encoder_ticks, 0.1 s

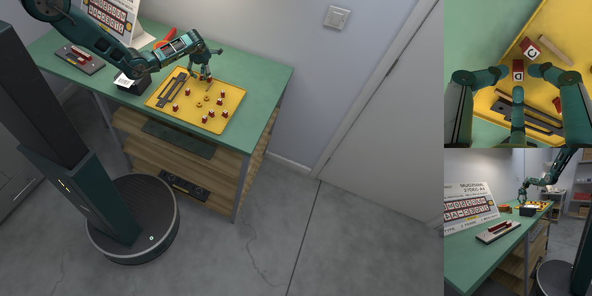R joints 25 25 71 23 -63 142, 549 -174 935, 0 0 -100, -99 -15 0, 32, tips 0 -24 152, 21 12 153, -21 12 153. Torso joints 836. Base. Camera -354 -683 1836, 52 21 -82, 44 -90 5
2329,2332,2851,2312,1336,3666,32,0,-24,152,21,12,153,-21,12,153,836,0,0,2048

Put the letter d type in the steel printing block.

2329,2330,2855,2312,1336,3667,30,0,-23,152,20,11,153,-19,12,153,836,0,0,2048
